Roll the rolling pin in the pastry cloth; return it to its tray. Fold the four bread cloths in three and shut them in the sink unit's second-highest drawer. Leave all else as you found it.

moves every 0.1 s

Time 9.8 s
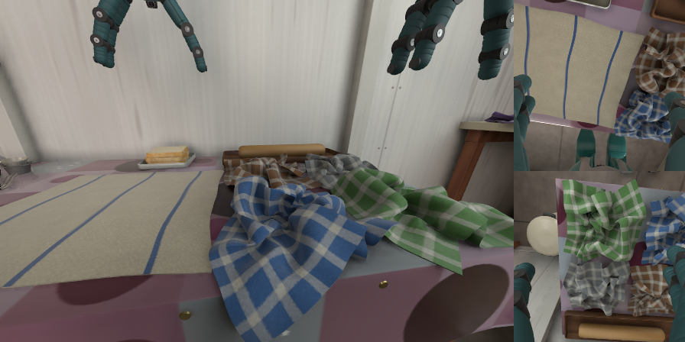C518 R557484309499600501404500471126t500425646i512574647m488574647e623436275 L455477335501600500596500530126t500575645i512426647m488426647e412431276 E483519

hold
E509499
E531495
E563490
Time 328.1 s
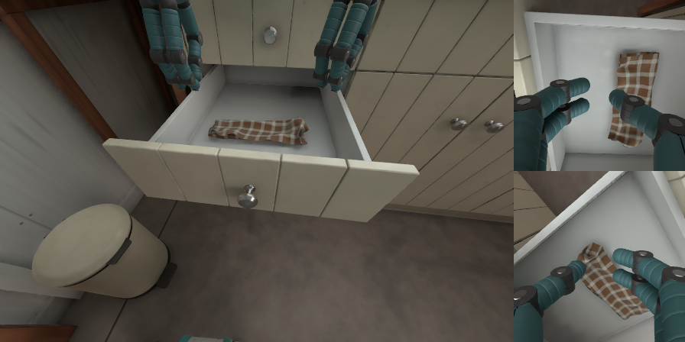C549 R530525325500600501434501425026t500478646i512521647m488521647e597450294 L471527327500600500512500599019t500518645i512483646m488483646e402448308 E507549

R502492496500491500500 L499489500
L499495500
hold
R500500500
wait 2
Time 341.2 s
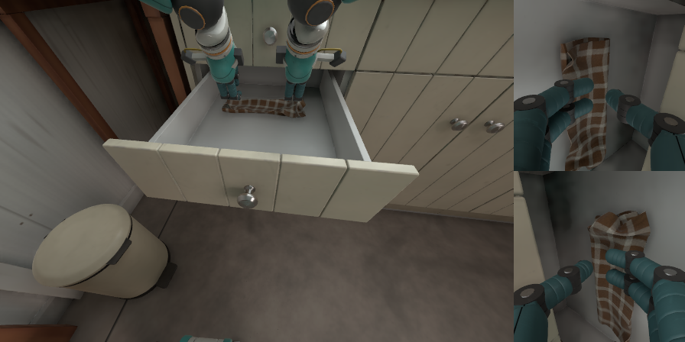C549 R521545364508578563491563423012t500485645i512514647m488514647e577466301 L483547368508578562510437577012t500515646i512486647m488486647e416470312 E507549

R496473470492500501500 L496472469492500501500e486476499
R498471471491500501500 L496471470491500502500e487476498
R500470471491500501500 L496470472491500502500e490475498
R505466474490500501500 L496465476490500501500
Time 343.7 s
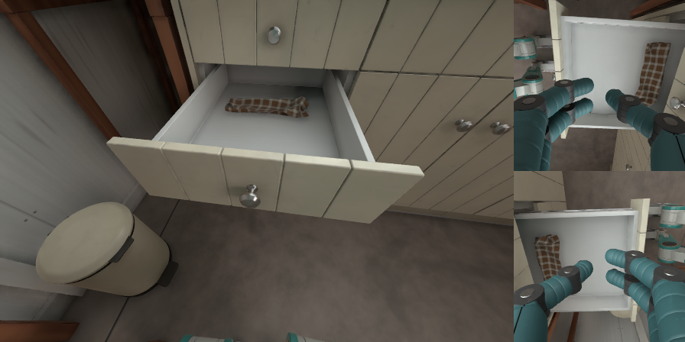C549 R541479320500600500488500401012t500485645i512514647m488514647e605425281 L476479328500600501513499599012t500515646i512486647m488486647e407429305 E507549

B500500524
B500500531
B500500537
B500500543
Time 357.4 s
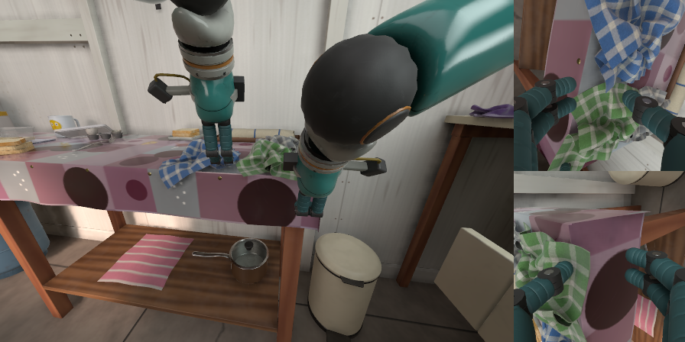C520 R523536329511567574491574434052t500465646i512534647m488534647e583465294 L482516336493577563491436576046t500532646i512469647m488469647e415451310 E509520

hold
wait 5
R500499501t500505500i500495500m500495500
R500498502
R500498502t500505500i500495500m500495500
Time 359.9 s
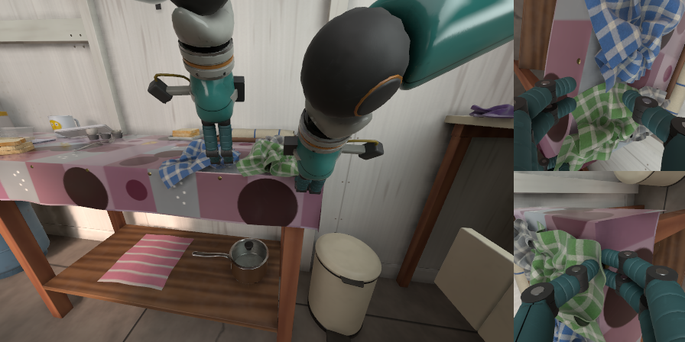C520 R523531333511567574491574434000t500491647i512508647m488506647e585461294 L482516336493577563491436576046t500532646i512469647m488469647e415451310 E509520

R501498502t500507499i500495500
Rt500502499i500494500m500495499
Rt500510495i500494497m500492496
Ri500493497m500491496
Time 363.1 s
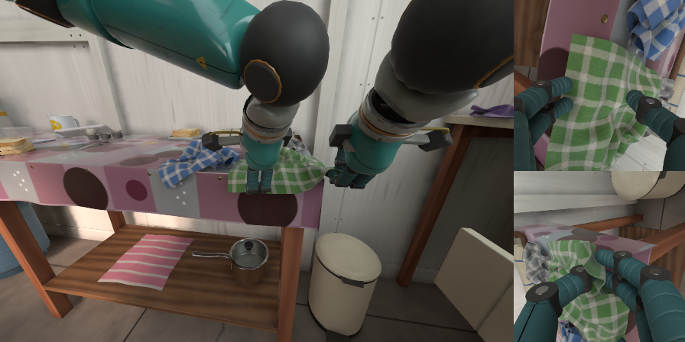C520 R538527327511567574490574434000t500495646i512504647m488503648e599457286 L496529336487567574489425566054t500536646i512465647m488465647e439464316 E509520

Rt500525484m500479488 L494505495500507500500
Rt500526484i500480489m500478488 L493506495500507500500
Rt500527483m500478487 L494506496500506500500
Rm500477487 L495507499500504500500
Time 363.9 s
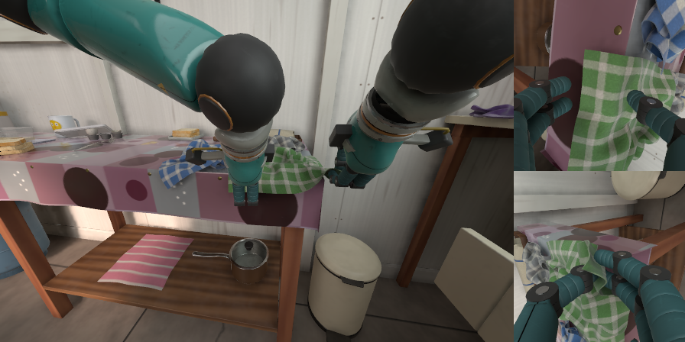C520 R538527327511567574490574434000t500496646i512503646m488502647e599457286 L493535335495567575496425566055t500537646i512464647m488464647e432466315 E509520

Rt500530480i500477487
Rt500530479i500477486m500474484
Rt500531478i500476486
Rm500474484 L500500500
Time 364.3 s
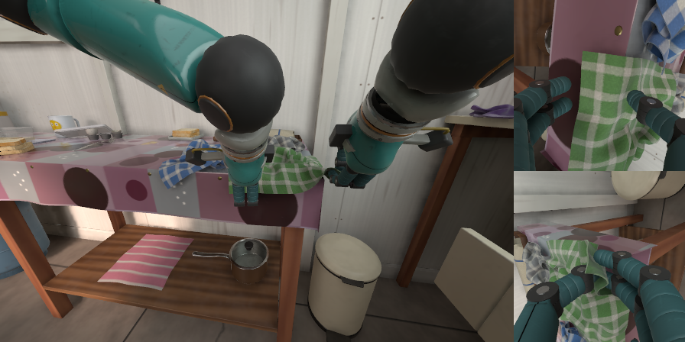C520 R538527327511567574490574434000t500497645i512503646m488502647e599457286 L493535335495566575496425566055t500537646i512464647m488464647e432466315 E509520

Rt500532477i500475485m500473483 L500501500
L500502500
L500503500
L500503500
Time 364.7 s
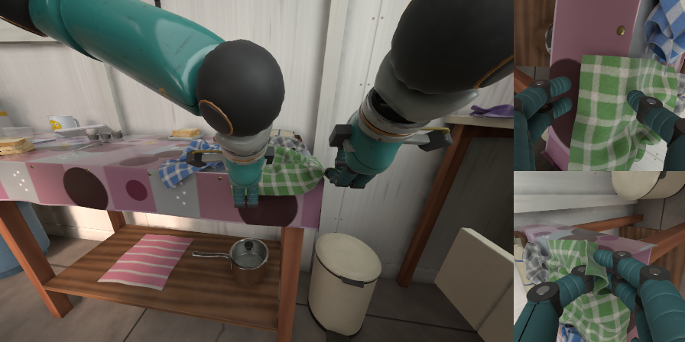C520 R538527327511567574490574434000t500497645i512503646m488502647e599457286 L493536335495566575496425566055t500537646i512464647m488464647e432467316 E509520

L500503500
L500503500
L500503500
L500503500
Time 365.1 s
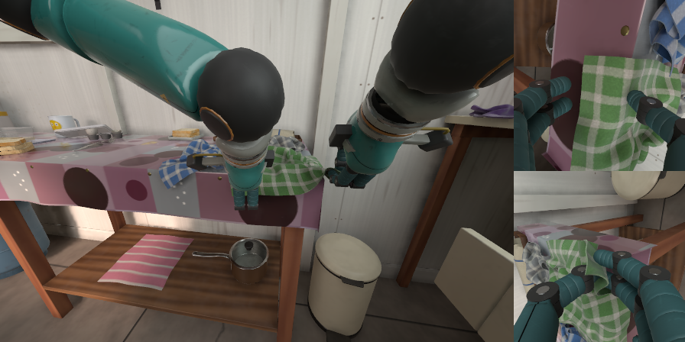C520 R538527327511567574490574434000t500497645i512503646m488502647e599457286 L493537335495566575496425566055t500537646i512464647m488464647e433468315 E509520

L500503500
L500503500
L500503499
L500500500
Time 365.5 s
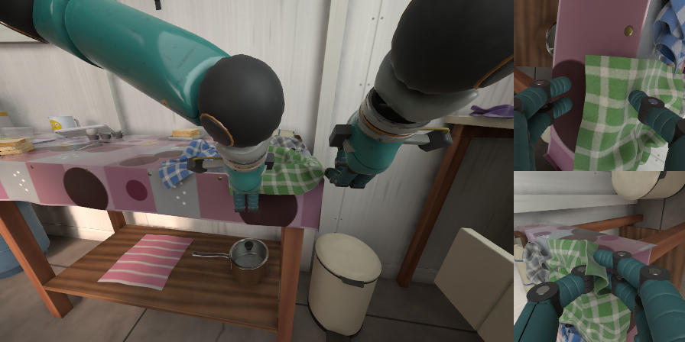C520 R538527327511567574490575434000t500497645i512503646m488502647e599457286 L493538335495566575496425566057t500539646i512464647m488464647e433468316 E509520

hold
hold
Lt500498500
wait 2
L500500501
L500500504
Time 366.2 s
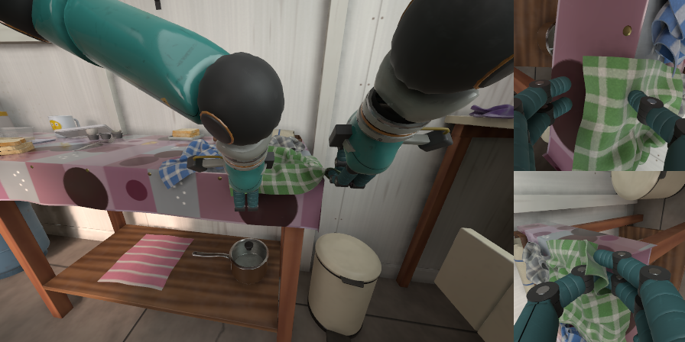C520 R538527327511567574490574434000t500497645i512503646m488502647e599457286 L493537335495566575496425566056t500537646i512464647m488464647e433468316 E509520

L501501507
L501501508
L501501508
L501501508
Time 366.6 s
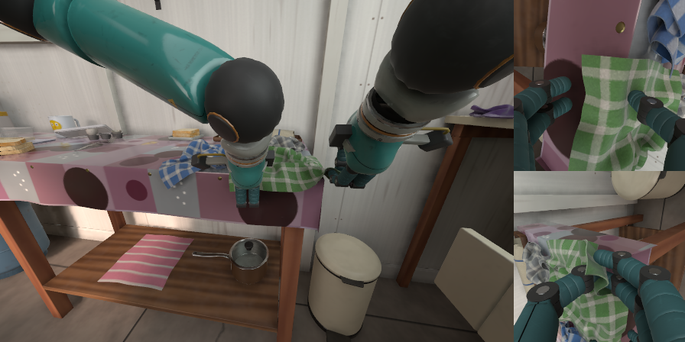C520 R538527327511567574490575434000t500497645i512503646m488502647e599457286 L493537338495566575496425566056t500537646i512464647m488464647e432468315 E509520

L501501506
hold
L500500501t500498500
hold
L500501501t500498499
hold
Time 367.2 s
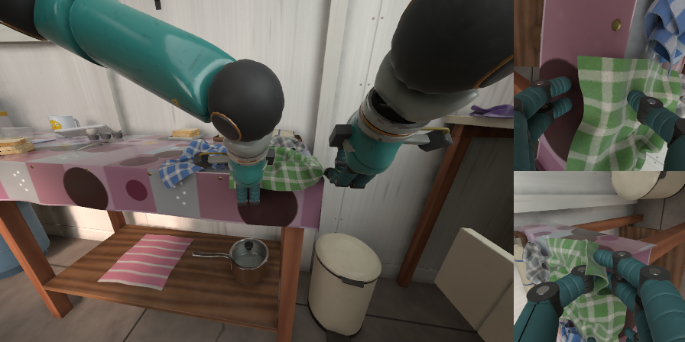C520 R538527327511567574490575434000t500497645i512503646m488502647e599457286 L494537340495566575496425566056t500537645i512464647m488464647e432468315 E509520

hold
hold
L499499500499502500500
L498498501499504500500t500498500
L496497503500506499500
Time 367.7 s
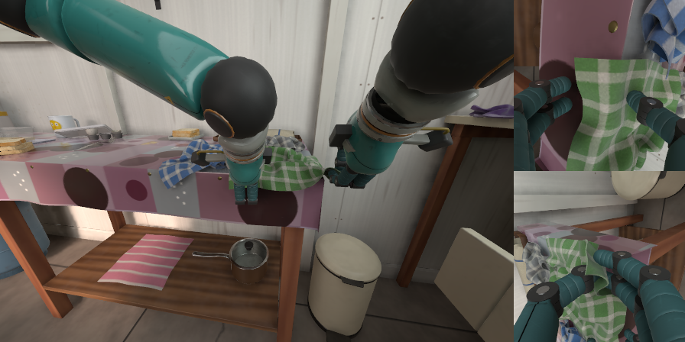C520 R538527327511567574490574434000t500497645i512503646m488502647e599457286 L493537340497567574498426567055t500536645i512464647m488464647e430467315 E509520

L495496504500507499500t500500501
L494496504499508500500t500501501
L495497505500508500500
L496498504500506500500t500501500
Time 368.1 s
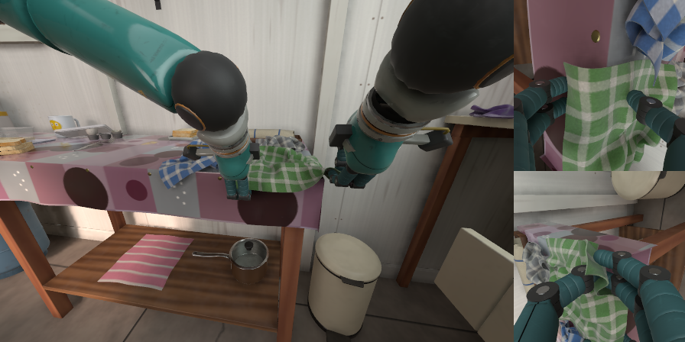C520 R538527327511567574490575434000t500497645i512503646m488502647e599457286 L491536342507567574506426567055t500536646i512464647m488464647e423464314 E509520

L497499503500504500500
hold
hold
hold
L499499499t500495500i500505500m500505500
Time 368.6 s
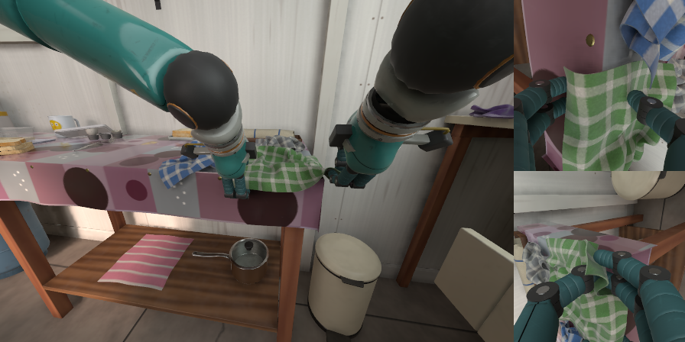C520 R538527327511567574490574434000t500497645i512503646m488502647e599457286 L490535342509567574507426567055t500537646i512464647m488464647e420463313 E509520

L499498498
L500497497t500495500i500505500m500505500
L500497497t500495500i500505500m500505500
L500497497t500495500i500505500m500505500
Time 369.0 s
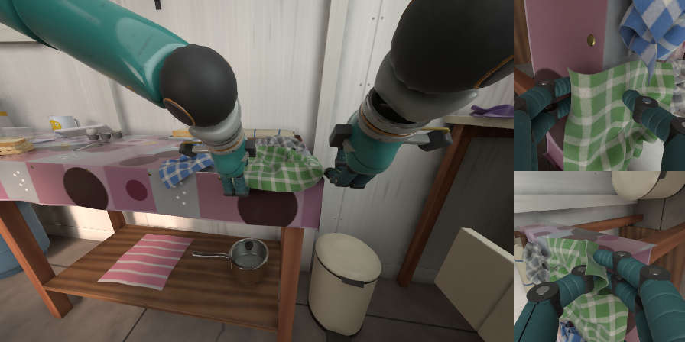C520 R538527327511567574490575434000t500497645i512503646m488502647e599457286 L490534341509567574507426567045t500531646i512470647m488470647e420463313 E509520

L500497498t500495500i500505500m500505500
L500497498t500495500i500505500m500505500
L500497498t500495500i500505500m500505500
L500497497t500495500i500505500m500505500e502496500
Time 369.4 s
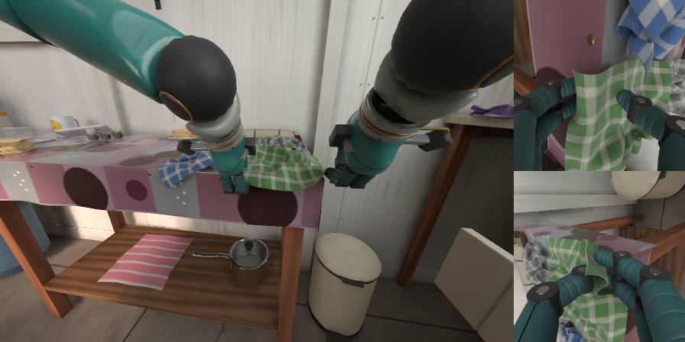C520 R538527327511567574490574434000t500497645i512503646m488502647e599457286 L490533340509567574507426567034t500526646i512475647m488475647e420462313 E509520

L499497497t500495500i500505500m500505500e501495500
L499497497t500495500i500505500m500505500
L499498498t500495500i500505500m500505500
L500497498t500495500i500505500m500505500
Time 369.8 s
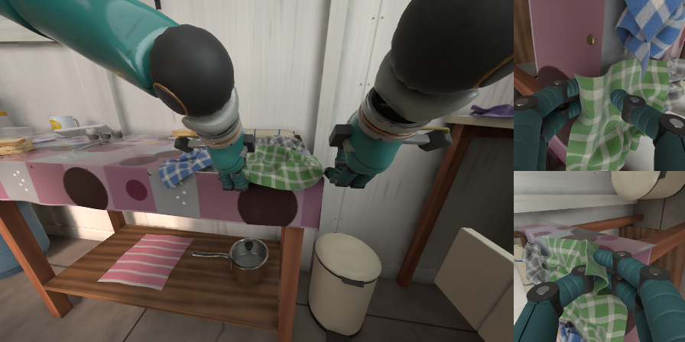C520 R538527327511567574490574434000t500497645i512503646m488502647e599457286 L490532339509567574507426567021t500519646i512481647m488481647e420461313 E509520

L500498497t500495500i500505500m500505500
L500497497t500495500i500505500m500505500
L500497497t500495500i500505500m500505500
L500497497t500495500i500505500m500505500
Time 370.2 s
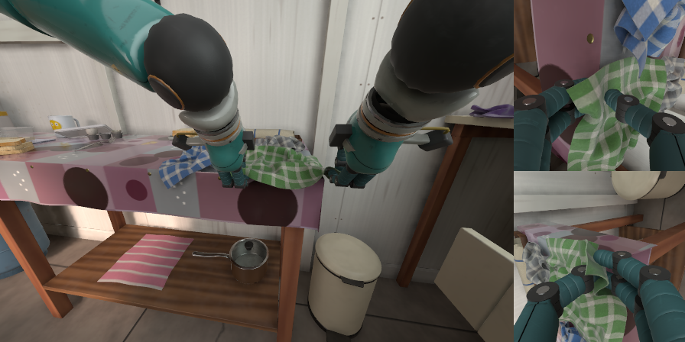C520 R538527327511567574490575434000t500497645i512503646m488502647e599457286 L490530338509567574507426567009t500513646i512487647m488487647e420460313 E509520

L500498498t500495500i500505500m500505500
L500499499t500495500i500506500m500506500
Lt500495500i500506500m500506500
Lt500495500i500506500m500506500
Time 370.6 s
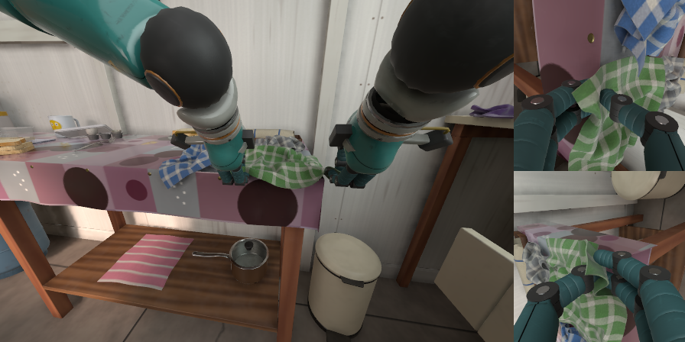C520 R538527327511567574490574434000t500497645i512503646m488502647e599457286 L490530337509567574507426567000t500507646i512493647m488493647e420460313 E509520

Lt500495500i500506500m500506500
Lt500493497i500506497m500506497
Lt500479488i500517491m500517491
Lt500468479i500526485m500526485
Lt500466476i500528483m500528483
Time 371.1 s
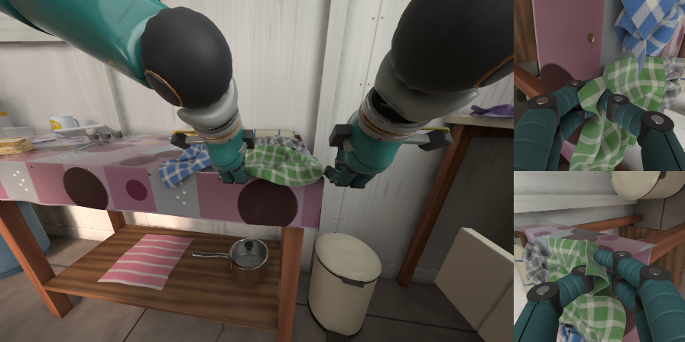C520 R538527327511567574490574434000t500497645i512503646m488502647e599457286 L490530337509567574507426567000t500505645i512496647m488496647e420460313 E509520

Lt500468477
hold
hold
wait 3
R500496501499500500500 L500495500498501500500
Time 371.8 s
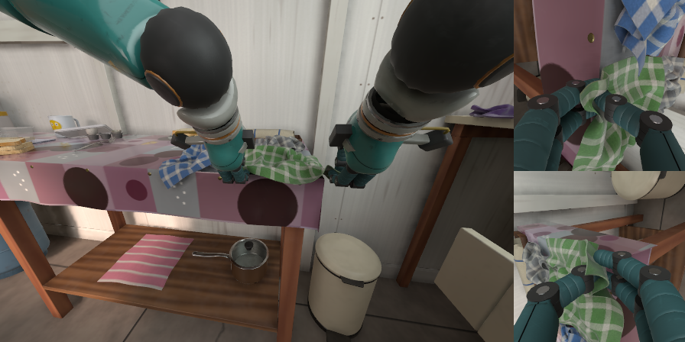C520 R538526327511567573490574434000t500497645i512503646m488502647e599457286 L490530337509567573507426567000t500502645i512496647m488498646e420460313 E509520

R500492502497500501500 L500490501497501501500
R501485505495500501500 L499482502495501501500
R501479507492500501500 L499476503493501502500e492474494
R501474508490500501500 L500469504491501502500
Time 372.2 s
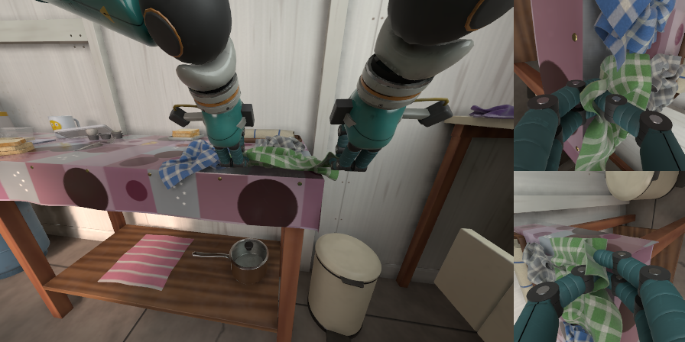C520 R538520329510574567489568427000t500497645i512503646m488502647e601451284 L490522338509573567510432573000t500502645i512496647m488498646e417453311 E509520

R501470509489500502500 L500465505489501502500
R501468509489500502500 L499464505488501502500
R501465509489500502500 L499463506489501502500
R501464508489500502500 L499464507490500501500
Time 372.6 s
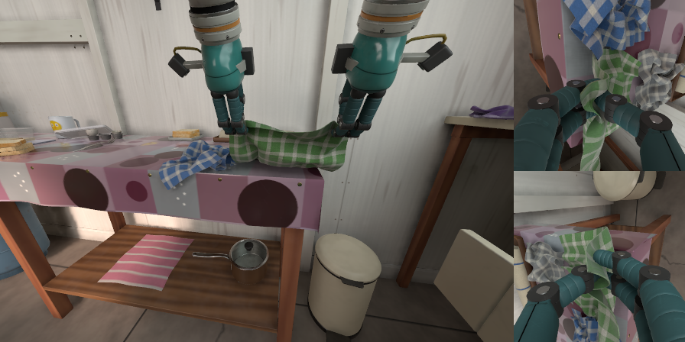C520 R539507332508583555488556418000t500497645i512502646m488502647e603441280 L489508339508583555513444582000t500502645i512496647m488498646e413442307 E509520

R500464508490500502500 L499464508490500501500e497479491
R500465508490500501500 L499464507489500502500m500525485
R500464507489500501500 L498464507489500502500
R499463506490500502500 L498464506490500502500
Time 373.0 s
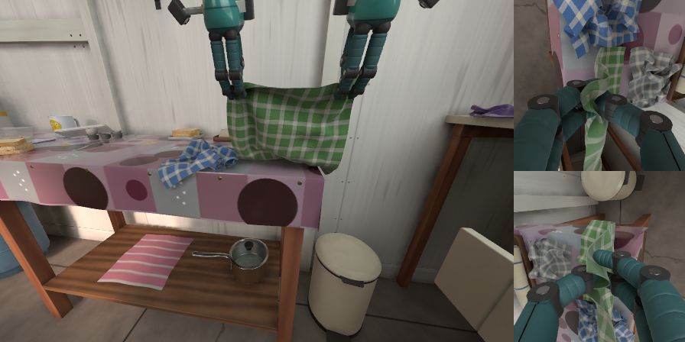C520 R538489335506592540487540409000t500497645i512502646m488502647e602433278 L489490343506592540514460591000t500502645i512497646m488498646e412433304 E509520

R499465505490501501500e490486500 L498465505490500502500
R499465504491501501500e487485501 L498464504491500501500
R498464504492500501500e487486501 L497464504492500501500
R498464503493500501500 L496464503493500502500
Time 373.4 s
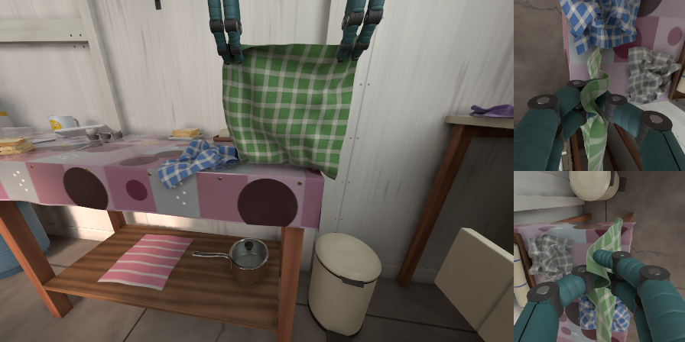C520 R537473336504596527486527405000t500497645i512502646m488502647e597427278 L487474344505596527515473595000t500503645i512497646m488498646e415428303 E509520

R497465502493500501500 L496465502494500502500
R498469501494500501500 L497469501494499501500
R498474501495500500500 L497474501494499501500
R498481501496500500500 L498481501496500501500
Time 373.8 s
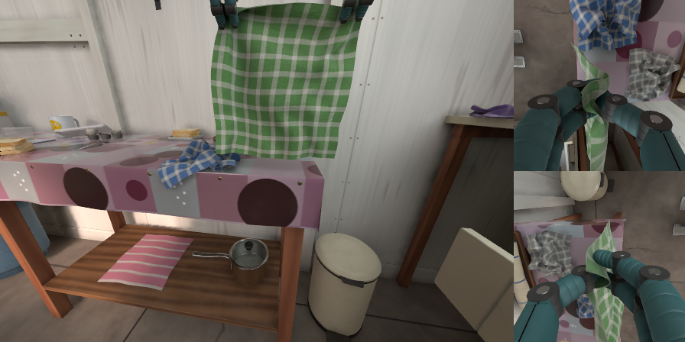C520 R536460336503598519486519403000t500497645i512502646m488502647e591423279 L486461344503598518515482597000t500503645i512497646m488499646e420424302 E509520

R499488501 L499488501
R500494501499501500500 L500495500499500500500
L500498500
R500501500500500500500
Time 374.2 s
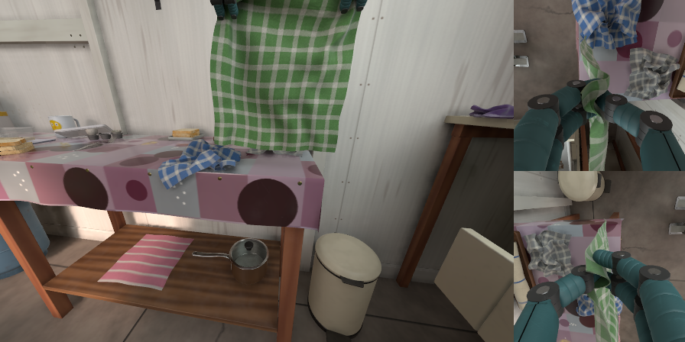C520 R536458337503599517485517403000t500497645i512502646m488502647e589422280 L486459344503599517515483597000t500503645i512497646m488499646e421423302 E509520

hold
R500500500
hold
hold
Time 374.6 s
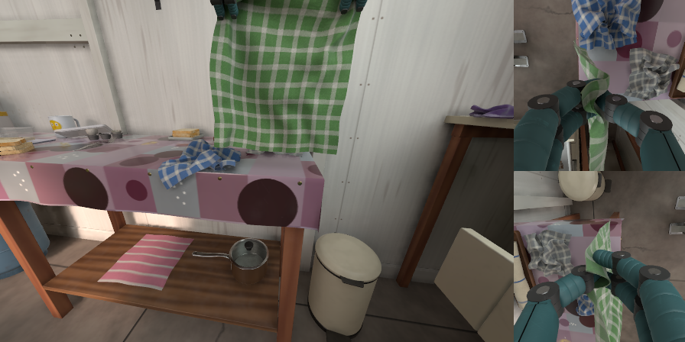C520 R536458337503598517486517403000t500497645i512502646m488502647e589422279 L486459344503599517515483597000t500503645i512497646m488499646e421423302 E509520

hold
hold
hold
hold
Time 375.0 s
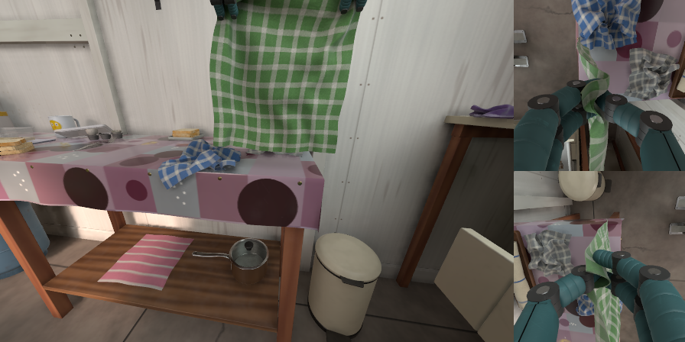C520 R536458337503598517486517403000t500497645i512502646m488502647e589422279 L486459344503599517515483597000t500503645i512497646m488499646e421423302 E509520

hold
hold
hold
hold
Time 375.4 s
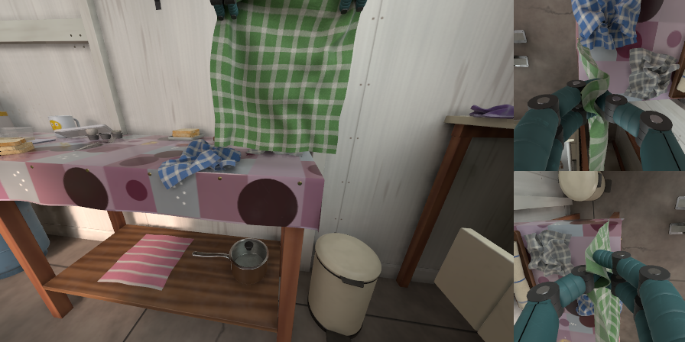C520 R536458337503598517486517403000t500497645i512502646m488502647e589422279 L486459344503599517515483597000t500503645i512497646m488499646e421423302 E509520

hold
hold
hold
hold
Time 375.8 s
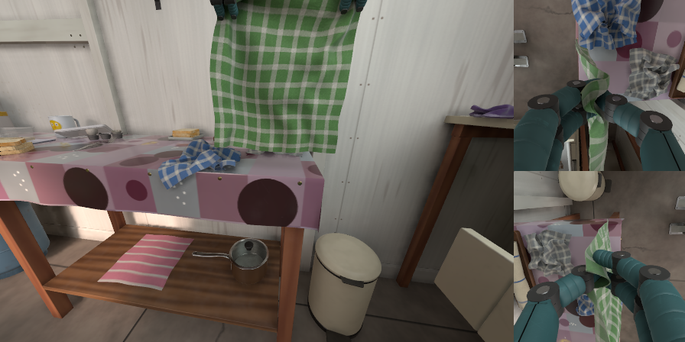C520 R536458337503598517486517403000t500497645i512502646m488502647e589422279 L486459344503599517515483597000t500503645i512497646m488499646e421423302 E509520

hold
hold
hold
hold
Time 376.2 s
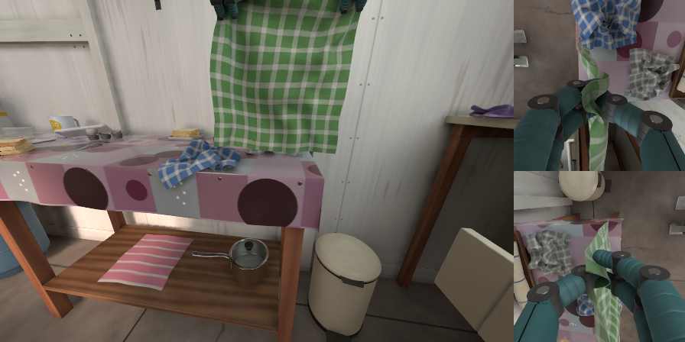C520 R536458337503598517486517403000t500497645i512502646m488502647e589422279 L486459344503599517515483597000t500503645i512497646m488499646e421423302 E509520

hold
hold
hold
hold
hold
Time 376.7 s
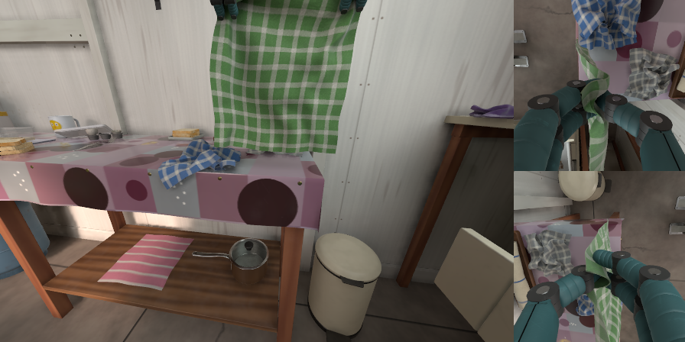C520 R536458337503598517486517403000t500497645i512502646m488502647e589422279 L486459344503599517515483597000t500503645i512497646m488499646e421423302 E509520

hold
B501501497
B502502491
B503503484
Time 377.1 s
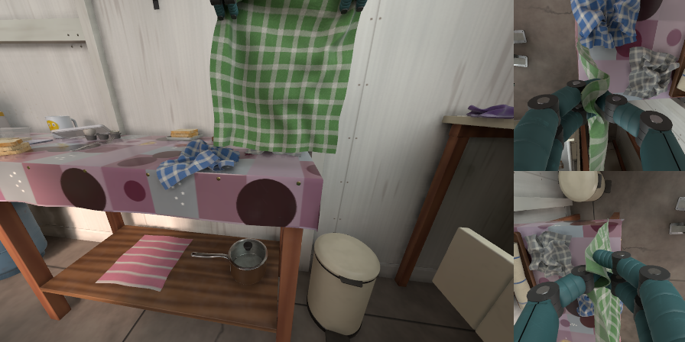C520 R536458337503598517486517403000t500497645i512502646m488502647e589422280 L486459344503599517515483597000t500503645i512497646m488499646e421423302 E509520

B504505478
B505507471
B507508465
B508509458
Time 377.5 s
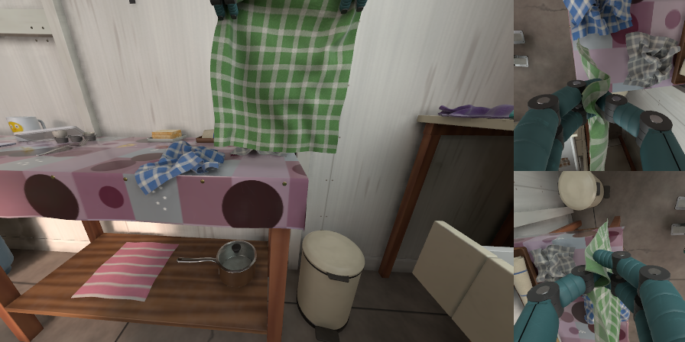C520 R536458337503598517486518403000t500497645i512502646m488501647e589422279 L486459344503599517515483597000t500503645i512497646m488499646e422423303 E509520

B509510453
B510511447
B512512442
B513514437
